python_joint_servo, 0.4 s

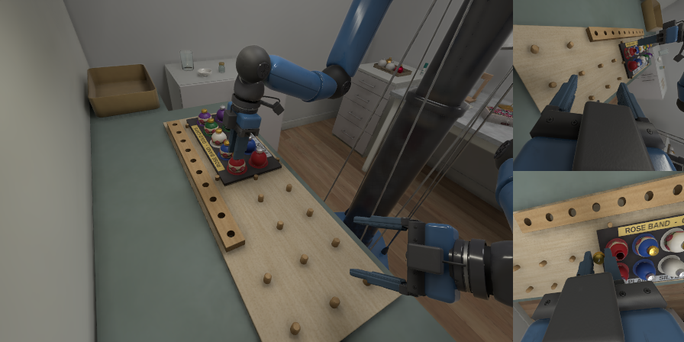R joints 6 9 104 -1 -103 7, 519 -266 130, 17 -4 -98, -24 -97 0, 23. L joints 10 14 87 55 -97 -36, 546 110 167, 12 -81 -58, -64 -51 57, 75. Torso joints 808. Base. Camera 836 130 511, -53 -53 -66, -74 67 7
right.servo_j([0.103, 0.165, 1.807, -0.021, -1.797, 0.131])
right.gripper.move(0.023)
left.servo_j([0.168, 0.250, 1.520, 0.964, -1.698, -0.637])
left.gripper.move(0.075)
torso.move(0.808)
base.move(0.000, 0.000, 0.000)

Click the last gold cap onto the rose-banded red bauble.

right.servo_j([0.199, 0.095, 1.875, -0.008, -1.796, 0.039])
right.gripper.move(0.000)
left.servo_j([0.167, 0.250, 1.520, 0.963, -1.697, -0.637])
